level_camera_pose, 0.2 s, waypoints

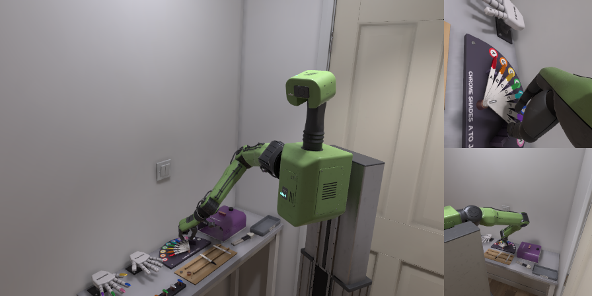R -142 841 1418, -3 93 37, -98 3 -18, 12, tips 15 28 124, 15 66 125, 7 43 74, -10 40 66. Base. Camera 902, 1 26 96, 100 -3 0
R464710605497593537402503482012t500500500i500500500m500500500r500500500 B500500500

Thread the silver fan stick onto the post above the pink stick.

R465708602497593537402504482012i500499500
